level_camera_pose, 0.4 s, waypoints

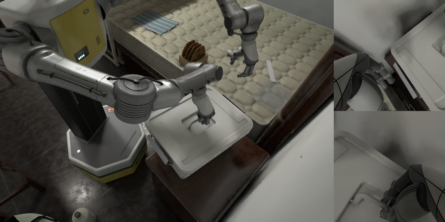R 165 725 519, -9 99 13, 52 16 -84, 3, tips 17 39 134, 26 58 135, 7 60 135, -11 47 60. L 334 604 719, -20 94 28, -53 -34 77, 53, tips 13 -16 134, 26 -86 135, 7 -85 135, -11 -43 71. Base. Camera 993, 1 79 61, 100 -1 0
R541681380491599513552516416003t500500500i500500500m500500500r500500500 L583651430480594528447466577053t500500500i500500500m500500500r500500500 B500500500

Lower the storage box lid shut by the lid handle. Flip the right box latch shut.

R542683379489599511552515416000t494519493i497489496m499493497 L584651430480594528447466577053i500501500
